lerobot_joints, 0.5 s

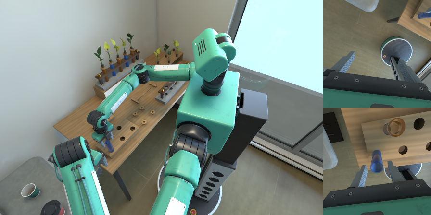R joints 82 -8 -93 74 -98 85 -85, 533 190 995, 1 0 -100, -23 -97 0, 52. L joints 5 91 19 129 107 -108 42, 365 434 1221, 0 0 -100, 0 -100 0, 110. Torso joints 732. Base. Camera 66 548 1852, 23 -62 -75, -94 -35 0
{"right_j1.pos": 81.9, "right_j2.pos": -7.8, "right_j3.pos": -93.3, "right_j4.pos": 74.1, "right_j5.pos": -97.6, "right_j6.pos": 85.5, "right_j7.pos": -84.5, "right_grip.pos": 47, "left_j1.pos": 5.5, "left_j2.pos": 91.5, "left_j3.pos": 19.4, "left_j4.pos": 128.8, "left_j5.pos": 107.3, "left_j6.pos": -108.1, "left_j7.pos": 41.8, "left_grip.pos": 100, "t1.pos": 732.2, "forward.pos": 0.0, "left.pos": 0.0, "turn_left.pos": 0.0}

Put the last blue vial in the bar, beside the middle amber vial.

{"right_j1.pos": 80.4, "right_j2.pos": -8.0, "right_j3.pos": -94.6, "right_j4.pos": 73.1, "right_j5.pos": -98.6, "right_j6.pos": 84.1, "right_j7.pos": -85.0, "right_grip.pos": 15, "left_j1.pos": 5.5, "left_j2.pos": 91.5, "left_j3.pos": 19.4, "left_j4.pos": 128.8, "left_j5.pos": 107.3, "left_j6.pos": -108.1, "left_j7.pos": 41.8, "left_grip.pos": 100, "t1.pos": 732.3, "forward.pos": 0.0, "left.pos": 0.2, "turn_left.pos": 0.0}
